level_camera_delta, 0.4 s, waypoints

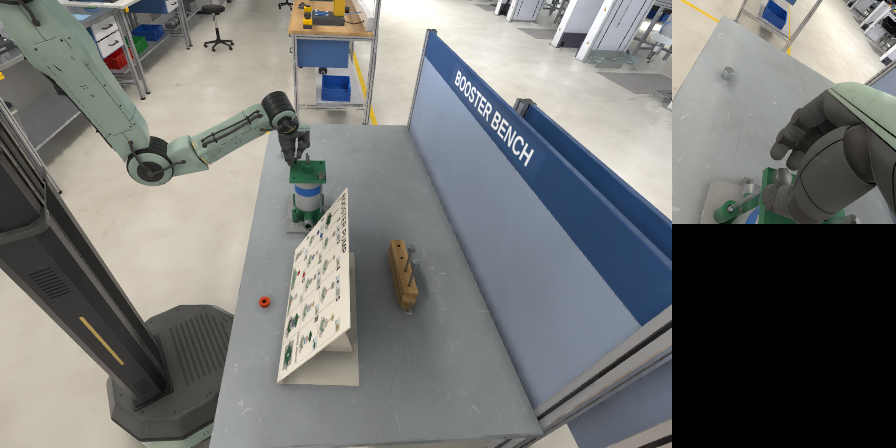R -117 593 953, 1 100 5, 24 -5 97, 27, tips 20 33 148, 30 79 150, 7 80 150, -13 49 78. Base. Camera 808, 3 68 73, 100 -4 0

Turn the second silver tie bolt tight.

R500501500500486500501t500498500i500502500m501501500r500500501 B500500500
